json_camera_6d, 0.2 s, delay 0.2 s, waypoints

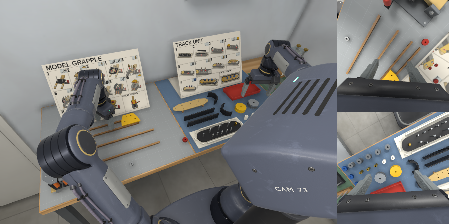R 405 -86 902, -4 68 73, -100 1 -7, 110. L -268 44 818, -4 69 73, -81 -45 38, 72. Base. Camera 749, 4 -68 -73
{"right": {"position": [0.405, -0.086, 0.902], "rotation": [0.055, 0.734, -0.677, -0.998, 0.014, -0.066], "gripper": 0.110}, "left": {"position": [-0.268, 0.044, 0.818], "rotation": [-0.588, 0.573, -0.571, -0.808, -0.448, 0.383], "gripper": 0.072}, "base": [0.000, 0.000, 0.000]}

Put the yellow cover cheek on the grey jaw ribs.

{"right": {"position": [0.405, -0.086, 0.902], "rotation": [0.064, 0.736, -0.675, -0.997, 0.019, -0.073], "gripper": 0.110}, "left": {"position": [-0.209, 0.008, 0.896], "rotation": [-0.872, 0.336, -0.356, -0.487, -0.654, 0.579], "gripper": 0.072}, "base": [0.000, 0.000, 0.000]}
